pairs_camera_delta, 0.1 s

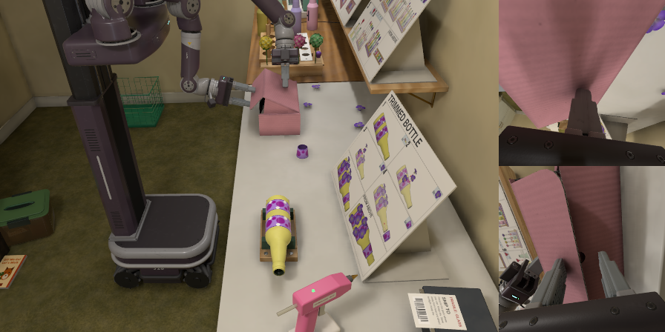R 4 -252 1558, 97 21 9, -22 79 57, 48. L 129 -294 1534, 1 100 5, 100 -1 -7, 0. Base. Camera 777, -5 -82 -57

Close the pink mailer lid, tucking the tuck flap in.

R: position x=+5 y=+1 z=+0 rotation rx=-0.1 ry=-1.1 rz=+1.5 | L: position x=+0 y=+2 z=+1 rotation rx=+0.2 ry=+0.1 rz=-0.2 | base forward=+0 left=+0 turn_left=+0.0
